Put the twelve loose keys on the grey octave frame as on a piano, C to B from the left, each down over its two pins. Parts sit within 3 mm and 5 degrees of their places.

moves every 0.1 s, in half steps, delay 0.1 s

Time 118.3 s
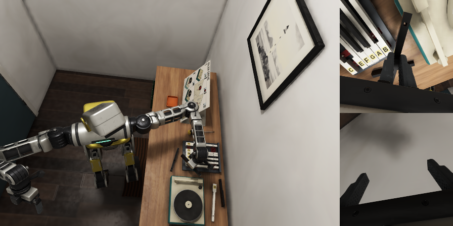C559 R376776279495591458595491469110e322763327 L577819349499600500435499424010e563771419

L586514532499438498500e496500511
L584516529499438498500e499500503
L578520523500442500500
L567528519502450499500
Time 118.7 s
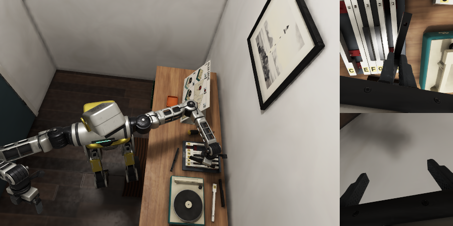C559 R376776279495591458595491469110e322763327 L595822355499600500476499403010e563771420

L548536514502464499500
L530540509499478498500
L514534503499490498500
L502524499
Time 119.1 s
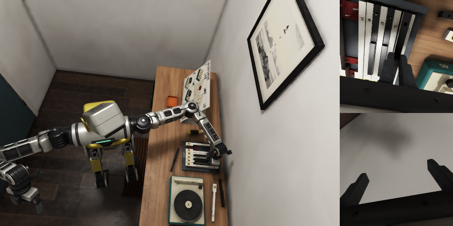C559 R376776279494591458595491469110e322763327 L603830358499600500496500400010e564771418

L497512499
hold
hold
L499504498
L498510496
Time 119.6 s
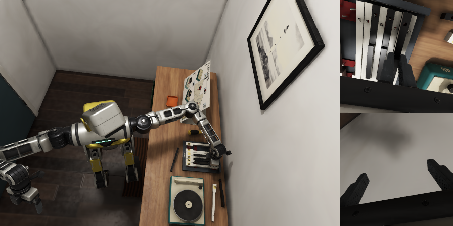C559 R376776279494591458595491469110e322763327 L603832357499600500496500400010e564771418

L497514499
L498514501
L500514500
L500516500
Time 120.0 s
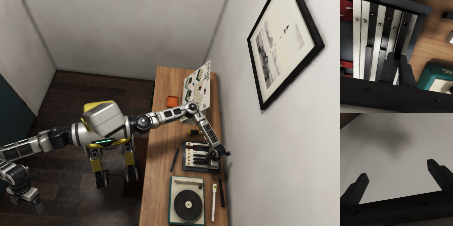C559 R376776279494591458595491469110e322763327 L603835357499600500496500400010e564771417

L500520500
L500522500
L500518500
L500512500
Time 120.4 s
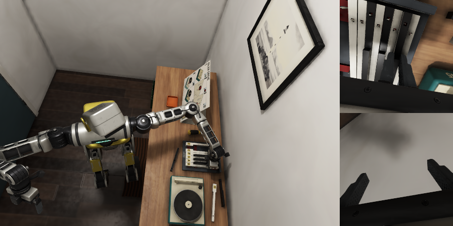C559 R376776279494591458595491469110e322763327 L603840357499600500496500400010e564771416

hold
hold
hold
L500502500500500500510
L500502500500500500505
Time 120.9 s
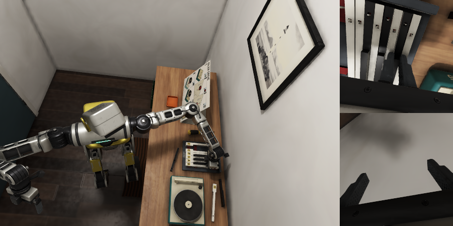C559 R376776279494591458595491469110e322763327 L603841357499600500496500400010e564771416

hold
hold
L502490499
L502474499
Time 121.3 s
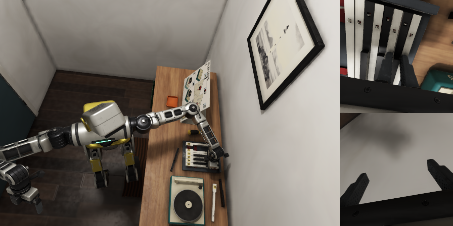C559 R376776279494591458595491469110e322763327 L603840357499600500496500400015e564771416

L503464486499510498500
L504462463500524496500
L507468440502540495510
L509478426500554491500
